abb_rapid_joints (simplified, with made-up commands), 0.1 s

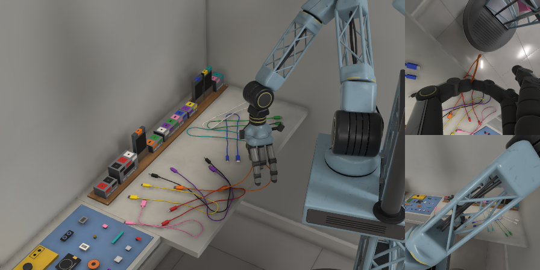R joints 82 50 64 146 -71 40 -80, 377 -121 937, -5 15 -99, -52 84 15, 0, tips 0 -12 157, 30 94 176, 0 6 159, -30 94 176. Torso joints 593. Base. Camera 116 1435 2290, 22 -76 -61, -96 -27 -2
MoveAbsJ [82.3,50.3,64.1,145.6,-71.5,39.9,-79.6], v10, fine, tool0;
g_MoveTo 0.0;
Set_thumb [0.0,-11.9,157.0];
Set_index [30.3,94.2,176.2];
Set_middle [0.0,5.7,159.3];
Set_ring [-30.3,94.1,176.3];
Set_torso [592.6];
Set_base [0.0,0.0,0.0];

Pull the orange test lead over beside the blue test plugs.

MoveAbsJ [81.8,54.1,62.2,142.9,-74.1,43.5,-90.1], v200, fine, tool0;
Set_thumb [0.0,-1.0,150.5];
Set_index [30.3,94.6,176.0];
Set_middle [0.0,-12.4,147.4];
Set_ring [-30.3,94.2,176.3];
Set_base [0.1,0.0,0.0];
